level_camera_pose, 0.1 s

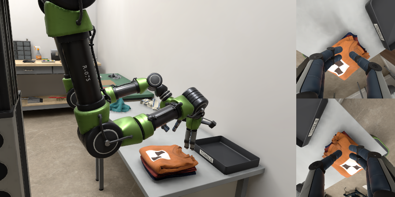R 196 420 844, 2 99 14, -35 14 -93, 16, tips 0 -17 145, 12 16 147, -12 16 147. L 127 419 1000, 11 99 -8, 92 -13 -37, 16, tips 0 17 146, 12 -16 146, -12 -16 146. Base. Camera 1372, 1 27 96, 100 -5 0
R549605461502599514465514407016t500500500i500500500m500500500 L532605500511599492592487463016t500500500i500500500m500500500 B500500500

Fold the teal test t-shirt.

R549605461502599514465514407017t500499500 B500501500
